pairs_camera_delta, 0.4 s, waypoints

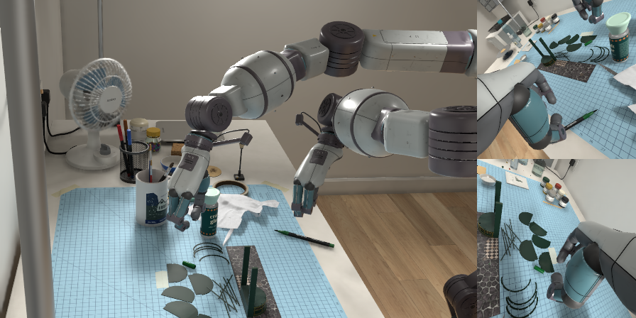R -111 145 1350, -5 91 42, -44 35 -82, 11, tips 24 36 133, 26 81 135, 8 54 93. L 160 128 1458, -7 90 43, 42 -37 83, 11, tips 24 -36 133, 26 -81 135, 8 -55 93. Camera 1555, 8 -90 -42

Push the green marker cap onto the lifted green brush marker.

R: position x=-16 y=+43 z=+3 rotation rx=+0.2 ry=-0.2 rz=+0.8 grip=+1 thumb thumb_x=+0 thumb_y=+0 thumb_z=+0 index index_x=-1 index_y=+0 index_z=+0 middle middle_x=+0 middle_y=+0 middle_z=+0 | L: position x=+4 y=+16 z=+39 rotation rx=-0.7 ry=-2.1 rz=-1.2 grip=+1 thumb thumb_x=+0 thumb_y=+0 thumb_z=+0 index index_x=-1 index_y=+0 index_z=+0 middle middle_x=+0 middle_y=+1 middle_z=+0
